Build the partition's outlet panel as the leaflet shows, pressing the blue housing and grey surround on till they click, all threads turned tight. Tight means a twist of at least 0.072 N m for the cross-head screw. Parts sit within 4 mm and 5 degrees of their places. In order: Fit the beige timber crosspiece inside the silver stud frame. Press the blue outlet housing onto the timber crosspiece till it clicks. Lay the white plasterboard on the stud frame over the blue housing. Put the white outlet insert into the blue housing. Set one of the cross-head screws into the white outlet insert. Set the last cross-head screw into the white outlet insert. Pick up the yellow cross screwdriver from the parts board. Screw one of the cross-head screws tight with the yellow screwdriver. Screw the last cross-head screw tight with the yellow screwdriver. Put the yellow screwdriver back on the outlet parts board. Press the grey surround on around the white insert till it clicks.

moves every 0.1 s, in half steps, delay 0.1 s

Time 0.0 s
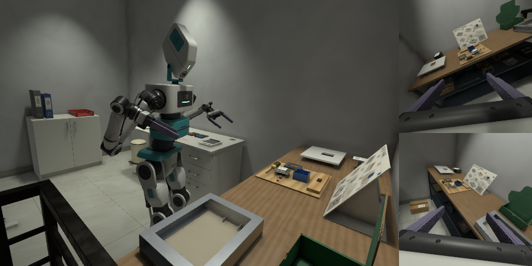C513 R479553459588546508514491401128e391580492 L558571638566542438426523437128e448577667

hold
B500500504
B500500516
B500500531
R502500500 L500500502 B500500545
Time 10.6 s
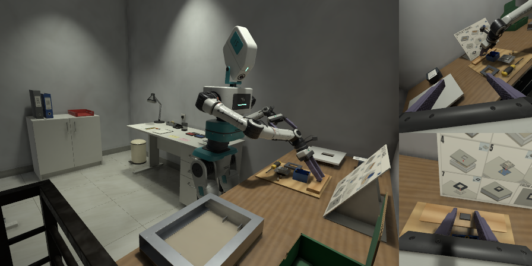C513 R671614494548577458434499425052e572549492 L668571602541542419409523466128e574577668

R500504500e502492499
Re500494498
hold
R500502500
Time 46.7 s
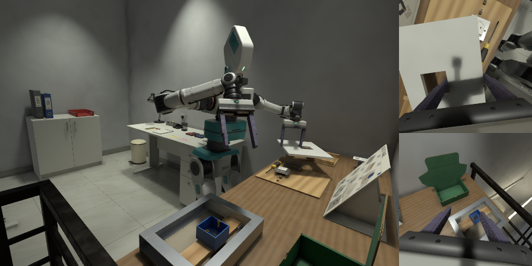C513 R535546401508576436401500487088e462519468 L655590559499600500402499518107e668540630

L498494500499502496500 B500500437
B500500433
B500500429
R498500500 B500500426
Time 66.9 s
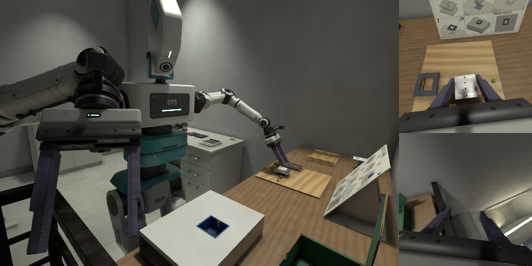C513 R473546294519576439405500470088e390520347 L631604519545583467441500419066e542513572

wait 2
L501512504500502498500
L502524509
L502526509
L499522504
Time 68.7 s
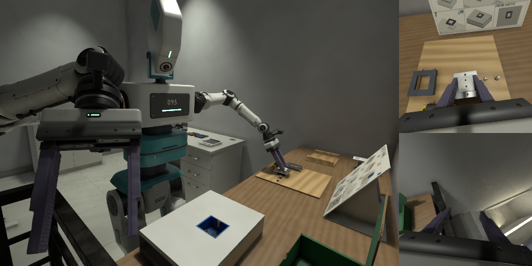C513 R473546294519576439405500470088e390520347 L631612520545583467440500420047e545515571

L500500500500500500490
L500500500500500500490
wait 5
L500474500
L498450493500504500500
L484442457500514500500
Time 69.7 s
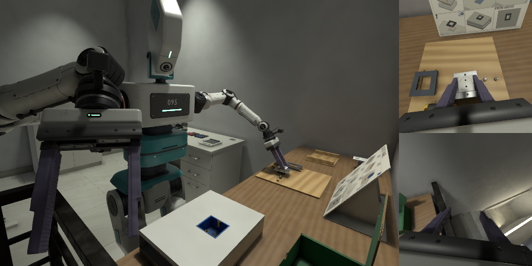C513 R473546294519576439405500470088e390520347 L632608520545583466440500420047e544514571

L469450416500524500500
L459464396500530500500
L455476388500532502500
L455482386500530502500
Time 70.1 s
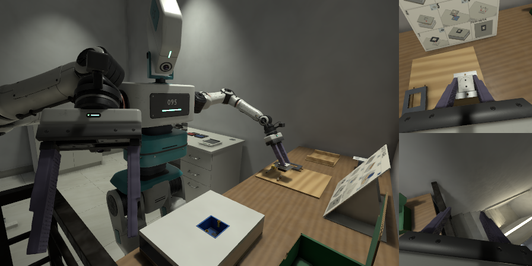C513 R473546294519576438405500470088e390520347 L624598501538583459426500433047e543513572

L453486386498530500500
L453488386498532500500
L451488387500532500500
L451486387500530500500
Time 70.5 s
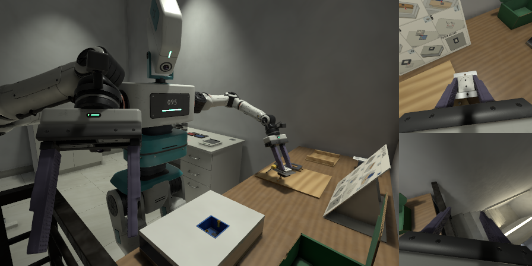C513 R473546294519576438405500470088e390520347 L614595476527583451412500452047e550518567

L451486389498530500500
L447486388498532501500
L446486390500532500500e543530440
L444484392500530500500e544524430
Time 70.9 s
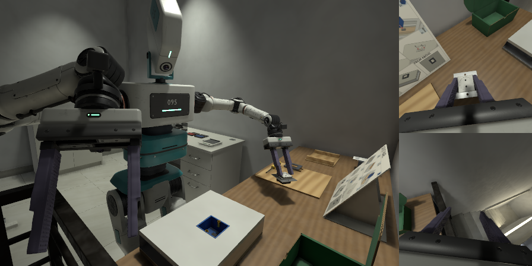C513 R473546294519576438405500470088e390520347 L602592451514583446403500474047e559526556

L439484395498530500500
L436486400498530500500
L431484403500532500500
L418482414500532500500
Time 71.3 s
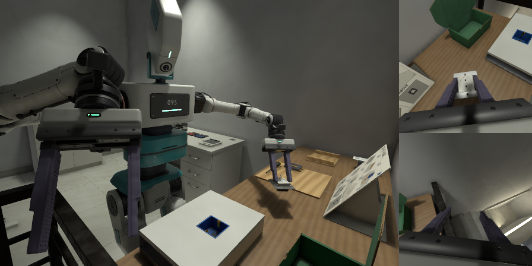C513 R473546294519576438405500470088e390520347 L589589428501583444400500498047e568531541

L405482432498530500500
L392484460498530500500
L384488478500532502500e507498473
L384492470500532502500
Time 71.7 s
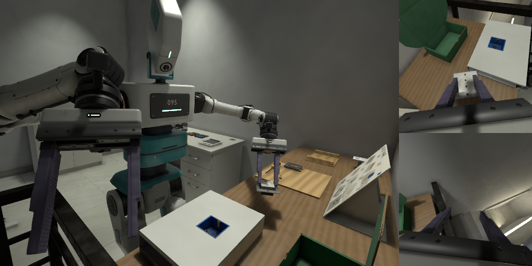C513 R473546294519576439405500470088e390520347 L566585415488583445402501522047e572534528

L389496450500532500500
L396500438500532500500
L402500429500532502500
L407504424500532502500
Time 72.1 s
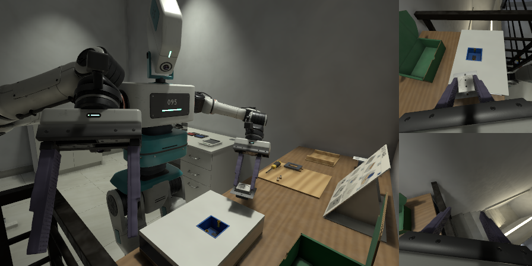C513 R473546294519576439405500470088e390520347 L542585404475583450411500545047e573536514

L414510424500532500500
L433522438498526500500
L453530458498518500500
L475528477498510500500
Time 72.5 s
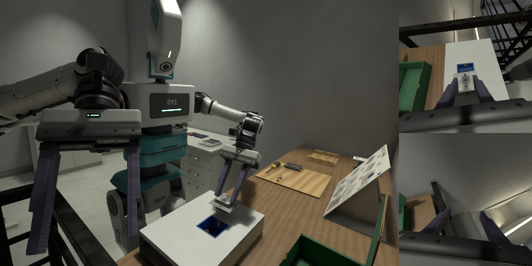C513 R472546294519576439405500470088e390520347 L525589389464583457423500564047e570540491

L492518492
L500510498
hold
hold
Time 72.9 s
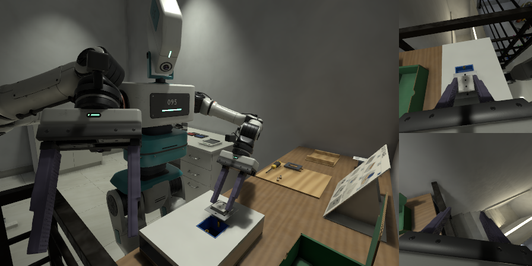C513 R473546294519576439405500470088e390520347 L523592387463583457425501566047e569542487

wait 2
L487502485
L473504467502500500500
L469506460502498500500e485494453
L472508462
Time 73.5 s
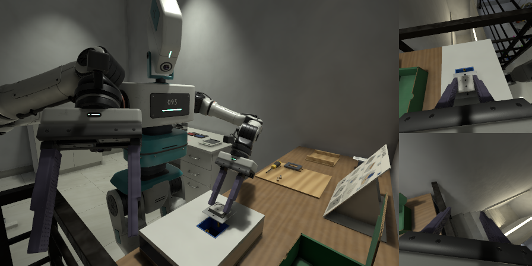C513 R473546294519576438405500470088e390520347 L520593383463583458425500566047e567542483

L485506478
L495506495
L500506500
L500506500
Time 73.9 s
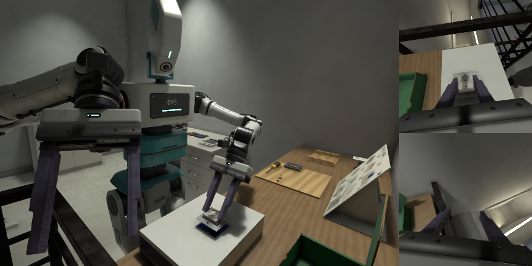C513 R473546294519576439405500470088e390520347 L516594378463583458424500565047e565542478

L500506500
L500508500
L500510500
L500510500
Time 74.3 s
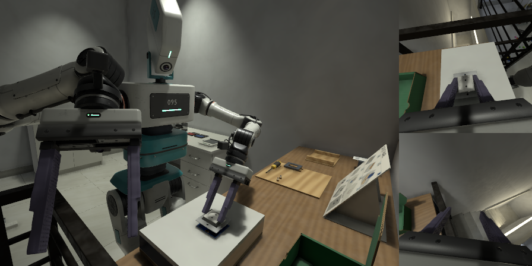C513 R473546294519576439405500470088e390520347 L516596378463583458424500565047e565543478

L500510500
L500510500
L500510500
L500510500
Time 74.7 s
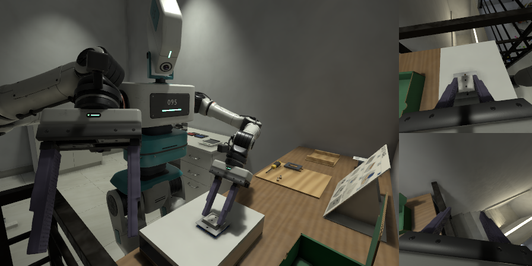C513 R473546294519576439405500470088e390520347 L516598378463583458424500565047e564544478

L500506500
L500502500
L500502500
L500504500
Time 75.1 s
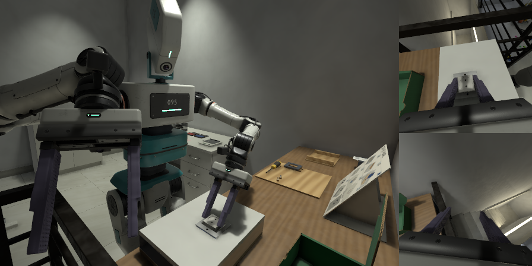C513 R473546294519576439405500470088e390520347 L516600378463583458424500565047e564545478

hold
L500502500
hold
hold
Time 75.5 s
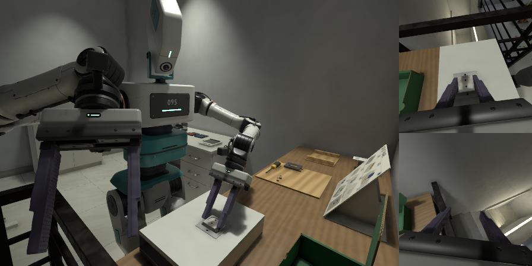C513 R473546294519576439405500470088e390520347 L516601378463583458424500565047e564545478

L500500502
L500500502500500500516
hold
hold
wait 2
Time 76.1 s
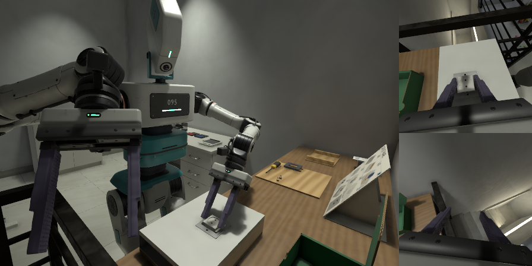C513 R473546294519576439405500470088e390520347 L516601378463583457424500565063e564545478

hold
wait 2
L500474500500500500460
L505450505502498499460
L531454532508486494460
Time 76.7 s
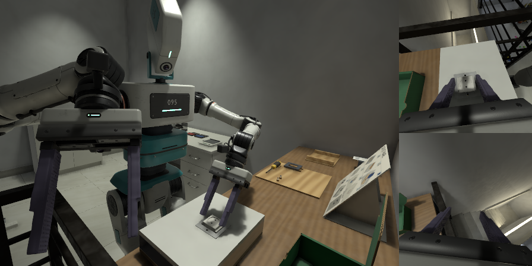C513 R473546294519576439405500470088e390520347 L516597378463583458424500565063e564544478

L560472566515474489500
L576496584517470490476
L579514589519472490500
L581522592518474492500
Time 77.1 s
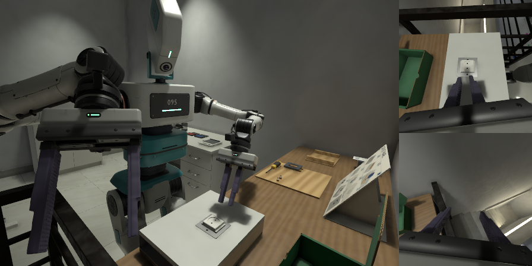C513 R473546294519576439405500470088e390520347 L530593393478589461413500549023e570537488

L583522590518474492500
L583520590518474492500
L584518588518476494500
L586518587517478496500
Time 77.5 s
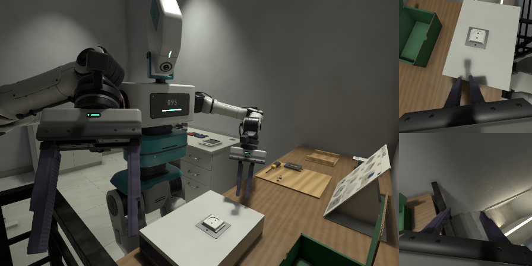C513 R473546294519576439405500470088e390520347 L548597413490595470405500531022e574535504

L588516585517478496500
L589512581515480497500e498482559
L592510580513480497500e496482552
L589510583513482497500e493486554
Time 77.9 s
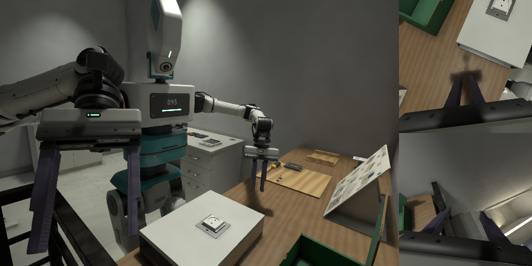C513 R473546294519576439405500470088e390520347 L568600432496598480401500515022e574532519

L584512588513484499500
L579510591513484499500
L574508594513484499500
L569510597511486498500
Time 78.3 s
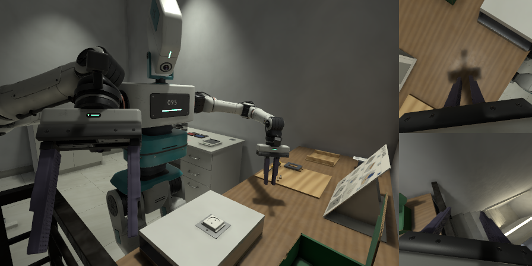C513 R473546294519576439405500470088e390520347 L586602451499599488400499502022e571529531

L567510598508488500500
L567510598508490500500
L564508600508490500500
L562508601506490499500
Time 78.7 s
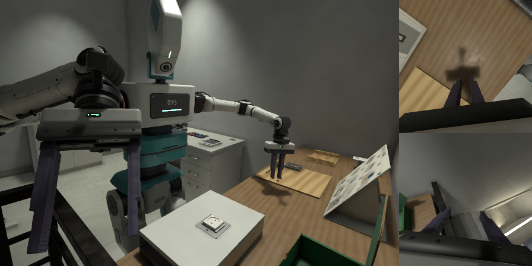C513 R473546294519576439405500470088e390520347 L601604474500600495400499493022e568528542

L560510603506492499500
L560512603506494499500
L557516598504494499500
L548520582
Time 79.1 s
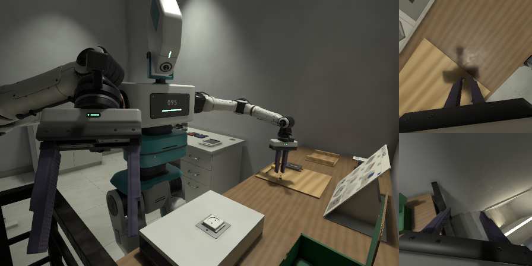C513 R473546294519576439405500470088e390520347 L615607496499600499401499487022e564526550

L535524560502498500500
L520522536
L509516514502500499500
L503510505
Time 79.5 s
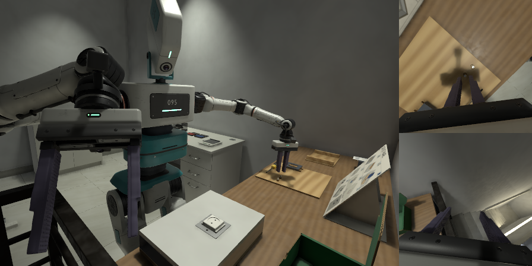C513 R473546294519576439405500470088e390520347 L621611508499600499401499485022e563527551

hold
hold
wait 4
L500498498
hold
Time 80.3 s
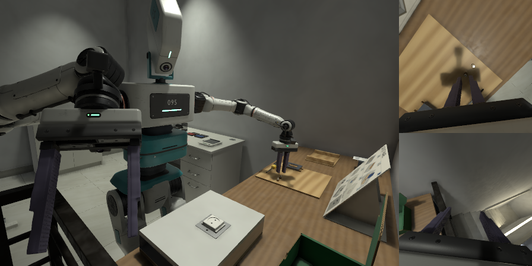C513 R473546294519576439405500470088e390520347 L622612508500600500401500486022e563527551

hold
hold
L499512498
L499524498
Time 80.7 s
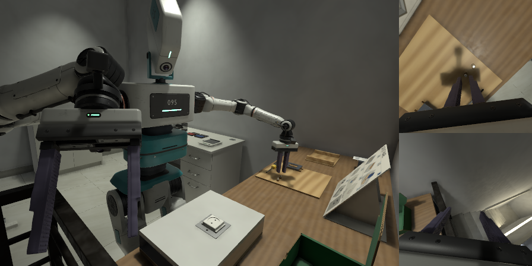C513 R473546294519576439405500470088e390520347 L622612508500600500401500485022e563527551

L498522500
L500514500
L500508500e503496497
L500506500
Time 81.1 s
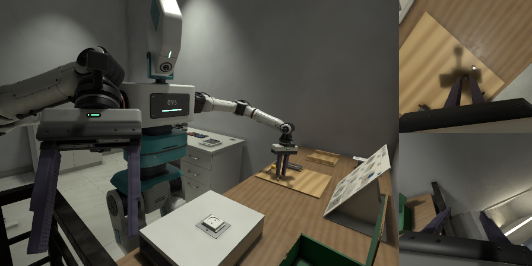C513 R473546294519576439405500470088e390520347 L621617508500600500401500485022e563528550

hold
hold
L500502500500500500478
hold
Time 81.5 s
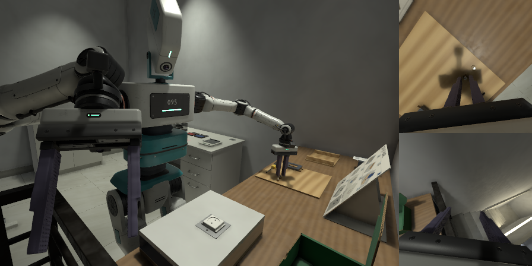C513 R473546294519576439405500470088e390520347 L621617508500600500401500486022e563528550

hold
hold
hold
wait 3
L500474500
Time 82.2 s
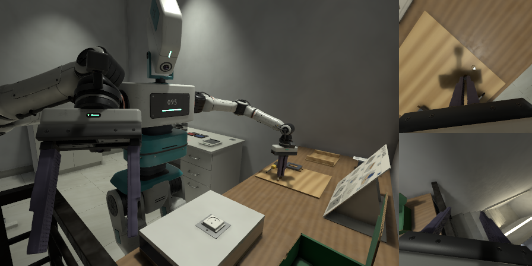C513 R473546294519576439405500470088e390520347 L621617508500600500401500486008e563528550

L495448495500502500500
L476442463500506500500
L454450427500512500500
L442466408500516500500
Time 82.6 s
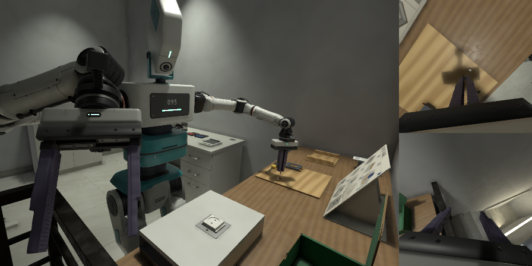C513 R472546294519576438405500470088e390520347 L618607502500600500401500489008e563526551

L436482400500516502500
L435488396500516502500
L434490398500516502500e523506454
L434490398500516502500e525502446
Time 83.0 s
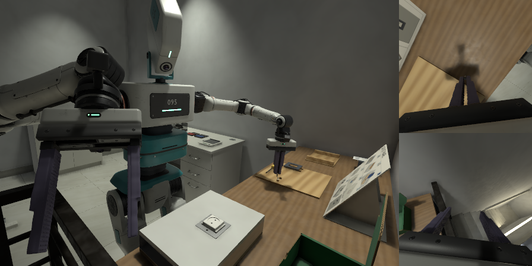C513 R473546294519576438405500470088e390520347 L604603480500600500400500501008e566526546

L434490400500516500500
L431488401500518500500
L430488399500518502500
L429486401500518502500
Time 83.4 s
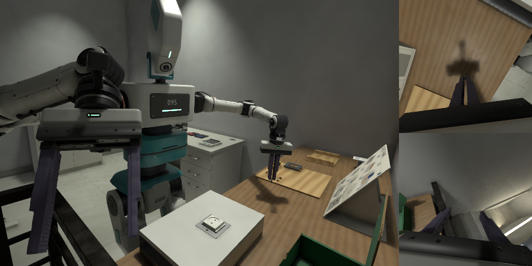C513 R473546294519576438405500470088e390520347 L588600457500600501401500515008e571528532

L428484405498518500500
L423480409498520500500e510496418
L418478412500520502500
L416482414500520502500
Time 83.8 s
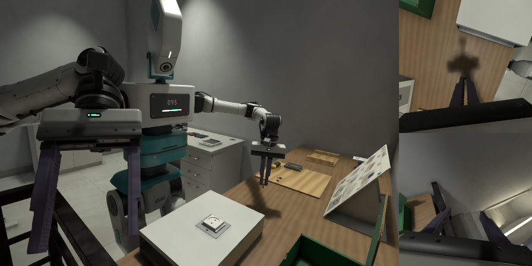C513 R473546294519576438405500470088e390520347 L572596436500600500404500529008e575529514

L416486414500520500500
L416490414498520500500
L414492413498522500500
L416492412498522500500
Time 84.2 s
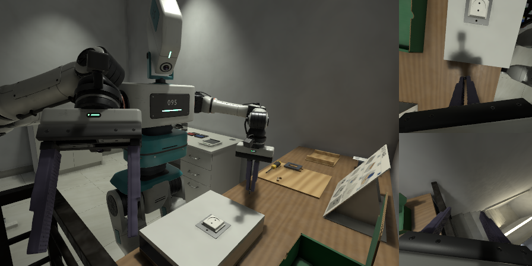C513 R473546294519576438405500470088e390520347 L553593417500600501410500544008e573529492

L416494412500522500500
L416498412500522502500
L420502415498522501500
L434514431498518500500
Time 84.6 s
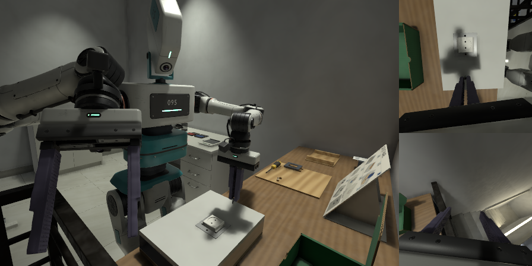C513 R473546294519576438405500470088e390520347 L534592397500600501419499558008e563528469

L453526449498514500500
L474526471
L490520489
L499510498498502500500
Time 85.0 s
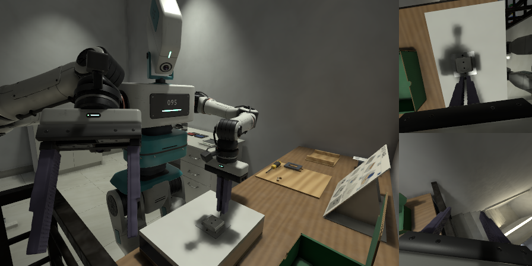C513 R473546294519576439405500470088e390520347 L525597388500600501424499565008e554530457

hold
hold
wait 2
L498502500
L497504497
